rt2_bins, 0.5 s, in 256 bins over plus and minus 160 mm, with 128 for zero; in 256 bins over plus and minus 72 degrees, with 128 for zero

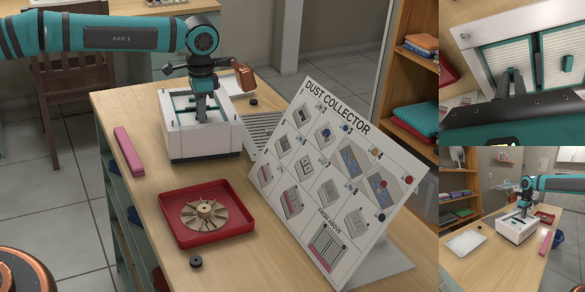R 678 -360 111, 0 0 -100, 54 84 0, 11. Camera -144 -1240 775, 60 59 -54, 70 -71 1

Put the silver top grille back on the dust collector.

0 128 128 128 128 128 128 182
